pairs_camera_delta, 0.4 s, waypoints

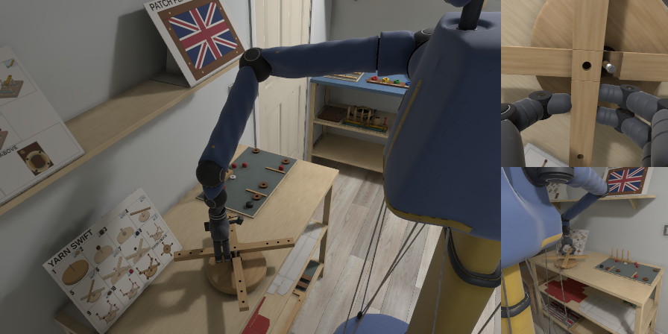R -101 311 1353, 5 81 58, 14 57 -81, 24, tips 0 -24 158, 15 22 160, -15 22 160. Base. Camera 1112, -4 -82 -58

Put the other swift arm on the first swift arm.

position x=-1 y=-10 z=-8 grip=-14 thumb thumb_x=+0 thumb_y=+15 thumb_z=-6 index index_x=+0 index_y=-13 index_z=-5 middle middle_x=+0 middle_y=-13 middle_z=-5 | base forward=+0 left=+0 turn_left=+0.0
